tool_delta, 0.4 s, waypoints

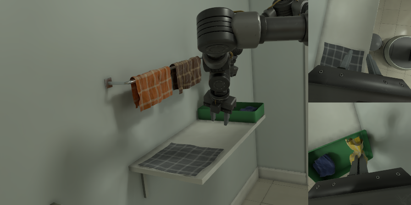R 303 340 1653, -34 91 23, -70 -41 59, 3. L 210 383 1197, 4 87 48, 80 27 -54, 42. Base. Camera 1339, -3 23 97, 99 12 0

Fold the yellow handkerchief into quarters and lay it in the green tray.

R482518530490501490497 L499500500 B500500500
